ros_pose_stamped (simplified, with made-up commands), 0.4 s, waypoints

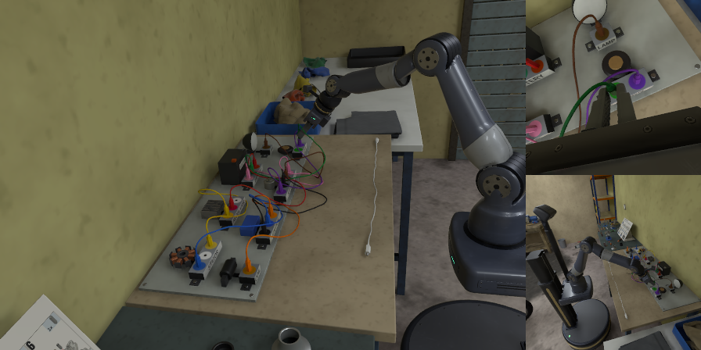R 643 -297 97, 61 -13 -78, -18 -98 2, 12. Base. Camera 372 1089 684, 26 -85 -46, -96 -24 -11
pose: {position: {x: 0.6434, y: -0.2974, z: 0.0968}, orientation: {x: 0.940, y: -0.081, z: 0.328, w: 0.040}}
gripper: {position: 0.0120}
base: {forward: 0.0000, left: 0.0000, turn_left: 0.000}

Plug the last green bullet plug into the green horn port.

pose: {position: {x: 0.6488, y: -0.2997, z: 0.0793}, orientation: {x: 0.934, y: -0.099, z: 0.342, w: 0.033}}
gripper: {position: 0.0003}
base: {forward: -0.0001, left: 0.0002, turn_left: 0.000}
